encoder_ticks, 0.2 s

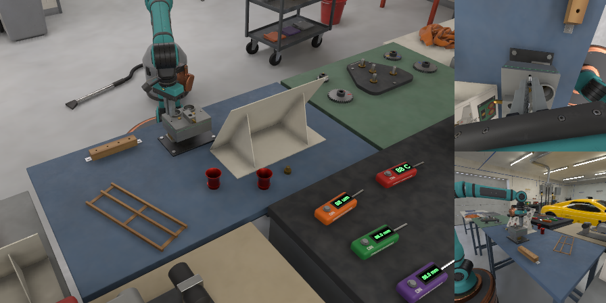R joints 0 -9 105 0 84 -134, 561 -1 156, 0 -1 -100, -73 -69 1, 8. Base. Camera 1912 -6 1030, -77 12 -62, 16 99 0
2048,1943,3246,2045,3004,529,8,0,0,2048

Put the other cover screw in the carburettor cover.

2045,1943,3254,2038,2995,533,0,0,0,2048
